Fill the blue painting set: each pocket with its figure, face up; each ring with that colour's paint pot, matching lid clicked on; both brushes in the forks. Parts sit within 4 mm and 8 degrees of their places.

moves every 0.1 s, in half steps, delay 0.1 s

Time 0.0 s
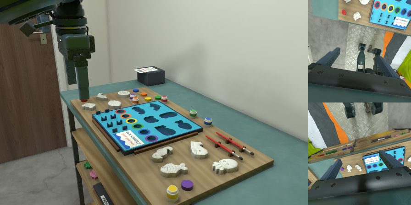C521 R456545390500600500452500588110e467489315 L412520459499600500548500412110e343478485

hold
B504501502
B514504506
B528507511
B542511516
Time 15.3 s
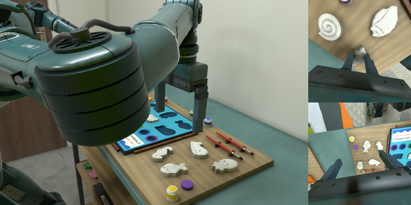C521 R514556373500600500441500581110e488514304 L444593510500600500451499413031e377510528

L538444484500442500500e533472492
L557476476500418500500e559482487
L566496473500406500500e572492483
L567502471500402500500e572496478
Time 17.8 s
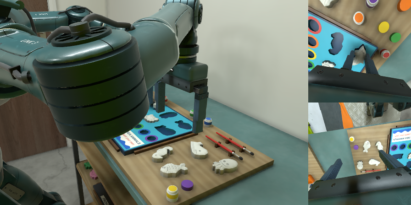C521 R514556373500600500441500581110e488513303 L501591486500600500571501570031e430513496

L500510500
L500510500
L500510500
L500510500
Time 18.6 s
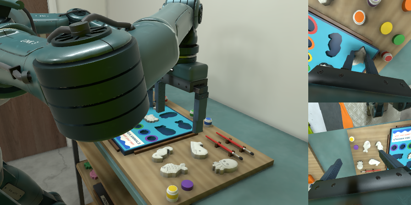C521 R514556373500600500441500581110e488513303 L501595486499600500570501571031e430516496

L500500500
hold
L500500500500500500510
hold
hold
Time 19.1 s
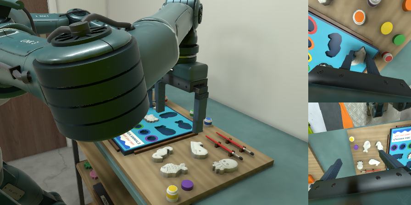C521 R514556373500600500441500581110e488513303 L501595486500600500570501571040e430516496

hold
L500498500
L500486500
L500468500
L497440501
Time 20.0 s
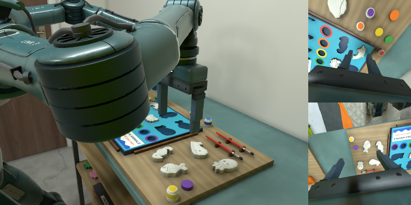C521 R514557374500600500443500582091e488513304 L494579487500600500573500569041e425505501

R500562526500538500465 L381486521499516502500e403462570
R501580533500550500500 L380492523499518502500e401470561
R501590536500554500500 L380492523499518502500
R501588533501546498500 L380492523499518502500
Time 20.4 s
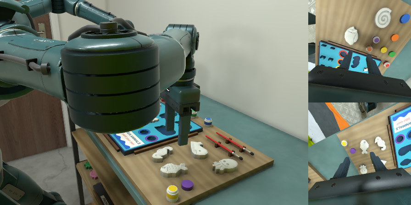C521 R514571379500600500470500595055e491513307 L469576492500600500580500560041e406496515

R500576523501536498500 L379494522501516503500
R499554513501520498500 L379492522501516503500
R500534504500508500500 L380492523499516502500e379500524
L388492523499516502500e383504515
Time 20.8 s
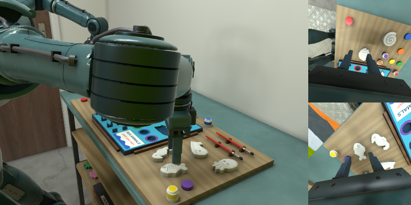C521 R514585384500600500491500600052e496514312 L445574496500600500587500549041e383494524

R502504501 L400494518499516502500e390522510
L426498513501512503500e416532507
L454500509e446530504
L478502505e476514501
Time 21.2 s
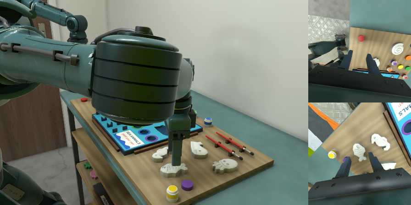C521 R514586384500600500492500600052e497514313 L426572500500600500591500541041e360498527

hold
L498502499500502500500
L500500500
hold
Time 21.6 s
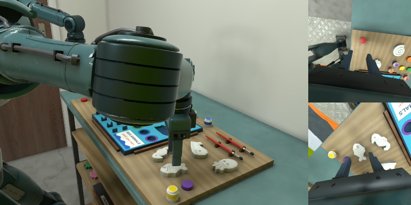C521 R514586384500600500492500600052e497514313 L425572500500600500592500540041e357500527

R498502499
R498510499
R497520501
R499534502
R499542502
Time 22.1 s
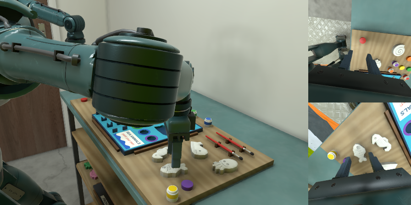C521 R514588384500600500492500600052e497515313 L425572500500600500592500540041e357500527

R500534500e504500509
R500520500500500500480
R500508500
hold
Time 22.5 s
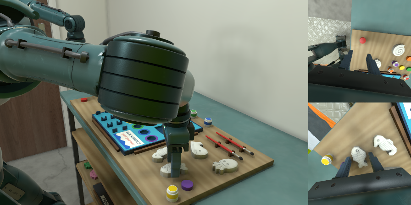C521 R514595384500600500492500600049e498515315 L425572500500600500592500540041e357499527

R500500500
R500498500
R500486500
R502468501500502500490
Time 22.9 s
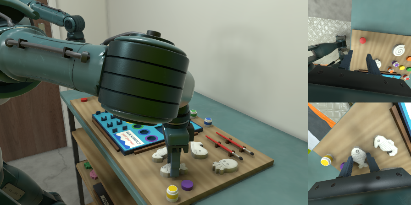C521 R514596384500600500492500600039e498515315 L425572500500600500592500540041e357499527

R501442506500510500500
R502426513500524500500
R505444526500552500500
R508472537500578500500e519482530
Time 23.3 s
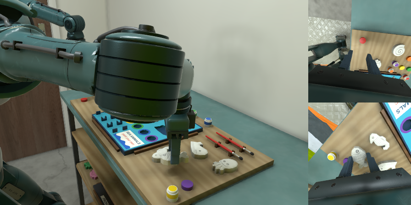C521 R514585385500600500500500600039e497514314 L425572500500600500592500540041e357499527

R509494543500590500500
R511498544500592500500 L500500500
R511500544500594500500
R511500544500594500500
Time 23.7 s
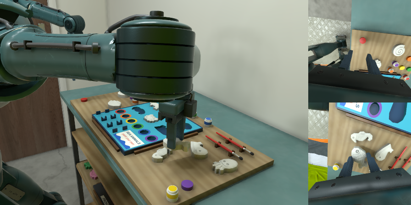C521 R516581394500600500557500582039e502511321 L425572500500600500592500540041e356501527

R508500545501594498500
R508500545501594498500
R511500544500594500500e517492541
R511500544502592501500e516490547
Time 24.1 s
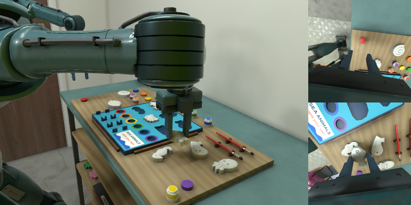C521 R517581403500600500596500527039e506510331 L425572500500600500592500540041e357501527

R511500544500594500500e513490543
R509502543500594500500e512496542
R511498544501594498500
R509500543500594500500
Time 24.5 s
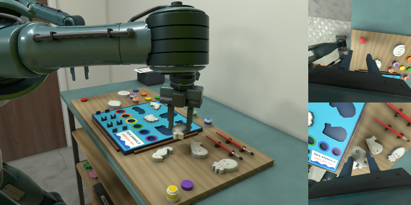C521 R520581412499600500592500461039e509509340 L425572500500600500592500540041e357500527

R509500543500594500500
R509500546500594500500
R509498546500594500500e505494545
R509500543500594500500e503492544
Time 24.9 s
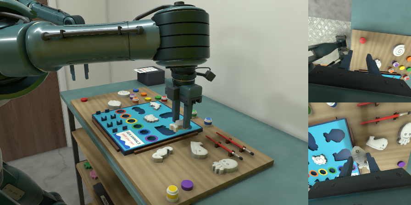C521 R522581421500600500547500412039e511509349 L425572500500600500592500540041e357500527

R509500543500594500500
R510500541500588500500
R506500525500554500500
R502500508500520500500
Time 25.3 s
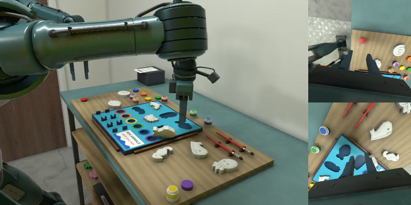C521 R524581431499600500482500402029e512508359 L425572500500600500592500540041e357500527

hold
R500500500500500500503
hold
R498500499500496500540
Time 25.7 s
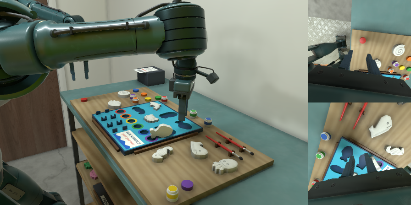C521 R524581432499600500473500404031e512508360 L425572500500600500592500540041e357500527

R496500500501488503540
R491498499500474507540
R482496498501456514536
R474496496501440522500
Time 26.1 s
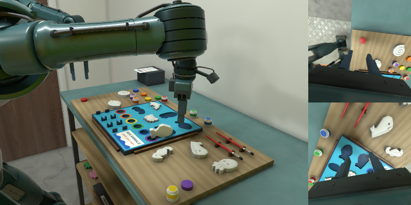C521 R523581432497600500482500402059e512508360 L425572500500600500592500540041e357500527

R471494494499428525500
R470494491494424525500
R470494491492422525500
R471494489488420523500
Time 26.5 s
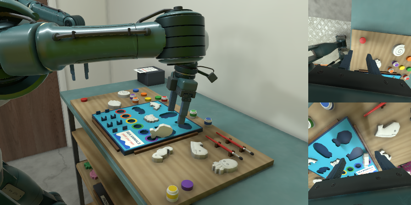C521 R517580430482598493531499405086e512511362 L425572500500600500592500540041e357500527

R474494489485422521500
R475492487481422519500
R478492486479422515500
R481492486477420511500e488490558
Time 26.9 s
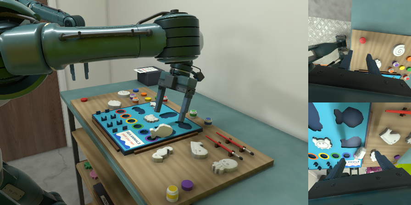C521 R512579428476593471577500437086e511512372 L425572500500600500592500540041e357500527

R482490487476422509500e484474561
R485496491475426506500e481470554
R488516493479436504500e483488546
R493534493485454502500
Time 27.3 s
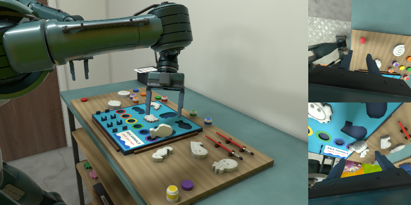C521 R508577425494584446599499488086e508508383 L425572500500600500592500540041e357500527

R498538496491478499500
R498532499
R499516502500500500500
hold
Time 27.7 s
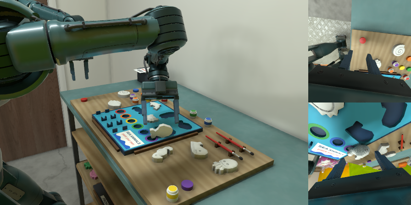C521 R507584424506580440600499509086e506511389 L425572500500600500592500540041e357500527

hold
R500506500497500501500
R501514498493500500500
R501524498487500499500
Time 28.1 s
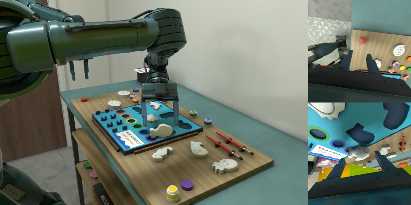C521 R507585425506579439600500510086e506512389 L425572500500600500592500540041e357500527

R501526498485500498500
R498522499
R500514500497498498474
hold
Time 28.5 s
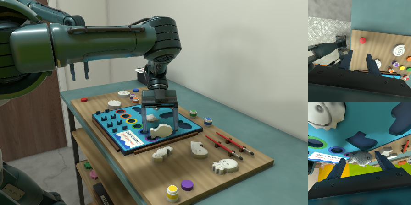C521 R507590424506574433600500509086e504516394 L425572500500600500592500540041e357500527

R500502500500500500500
hold
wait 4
R500498500
R500486500
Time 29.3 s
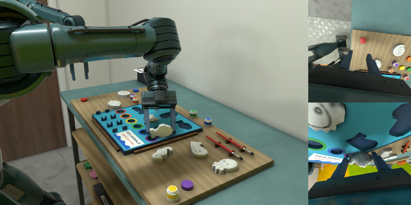C521 R507591424507573432600500510069e504517394 L425572500500600500592500540041e357500527

R501470498502500501500
R506462490512494503500
R510462480524488503500
R512478470536484506500
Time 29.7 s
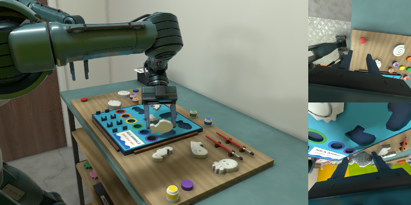C521 R507586423507576435599500512069e505513391 L425572500500600500592500540041e357500527

R512496465541482509500
R513506463545480511500
R512504465547480512500
R509502466545480514500
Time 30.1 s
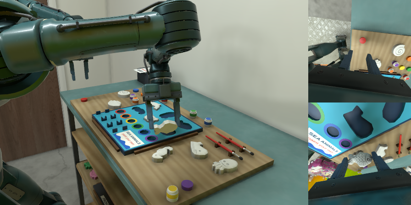C521 R510583417510592461597500525069e511507368 L425572500500600500592500540041e357500527

R509502466544480516500
R510502464543480517500
R510502464542480519500
R509500463540478522500
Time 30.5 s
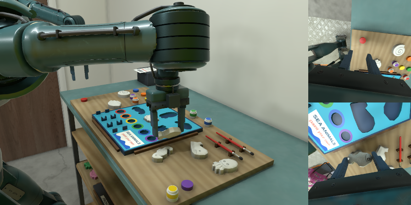C521 R512584409503600494592500539069e509510340 L425572500500600500592500540041e357500527

R507500462540478522500
R506498464539480524500
R505498461538480526500
R507496462540478527500
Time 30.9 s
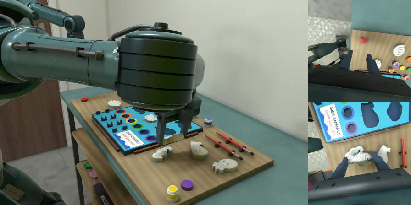C521 R513584402485596523585501553069e501515319 L425572500500600500592500540041e357500527

R505496461539478529500
R506494459536478529500
R503498460533480530500
R503522469528484524500
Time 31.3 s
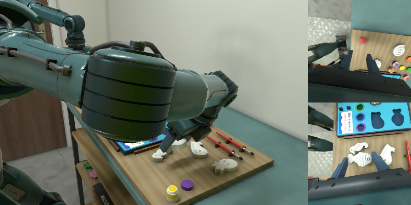C521 R515583393462581544576501565069e494518310 L425572500500600500592500540041e357500527

R502550478520488517500
R500554488510492511500
R500542496
R498522499e508500510
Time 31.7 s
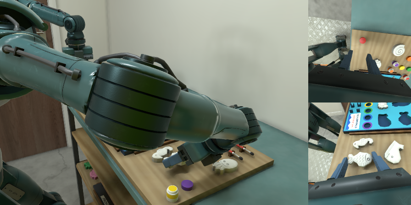C521 R515590388447568551570500572069e496521312 L425572500500600500592500540041e357500527

hold
hold
R500500500
hold
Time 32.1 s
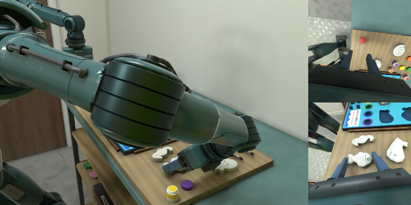C521 R515593388447568551569500572069e497521313 L425572500500600500592500540041e357500527

R500506500
R499510502501500498500
R501510503
R502510501
R500508500
